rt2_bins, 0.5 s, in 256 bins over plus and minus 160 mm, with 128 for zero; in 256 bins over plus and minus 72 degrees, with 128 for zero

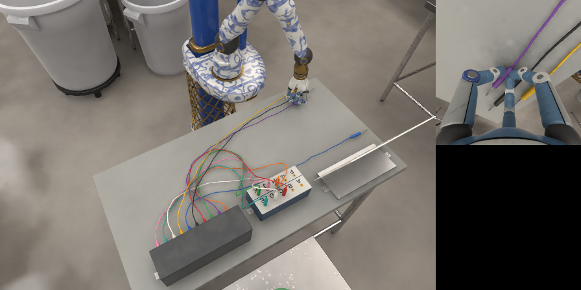R 361 202 893, 10 0 -99, -99 -11 -10, 6, tips 0 -15 145, 6 7 142, -5 7 142. Base. Camera 1080 -560 2007, -51 24 -83, 47 88 -4

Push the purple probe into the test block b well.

0 130 126 143 125 127 129 245 128 128 128 128 128 128 130 129 127 128 128 128
